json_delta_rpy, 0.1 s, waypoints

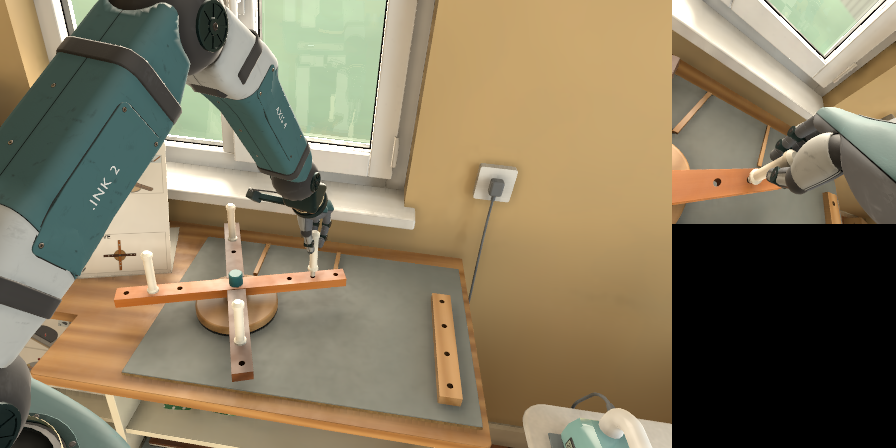R 689 9 160, 1 0 -100, 100 -1 1, 9, tips 15 34 125, 24 57 125, 6 59 125. Base. Camera -17 -309 706, 79 30 -54, 40 -91 7

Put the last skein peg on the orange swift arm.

{"arm": {"position": {"x": 0.0, "y": 0.1, "z": -8.4}, "rotation": {"roll": 0.1, "pitch": -0.8, "yaw": 0.2}, "grip": 0.00, "thumb": {"thumb_x": 1.0, "thumb_y": 3.8, "thumb_z": -1.0}, "index": {"index_x": -0.9, "index_y": -2.2, "index_z": -0.5}, "middle": {"middle_x": -0.1, "middle_y": -1.8, "middle_z": -0.6}}, "base": {"forward": 0.7, "left": 0.0, "turn_left": 0.0}}
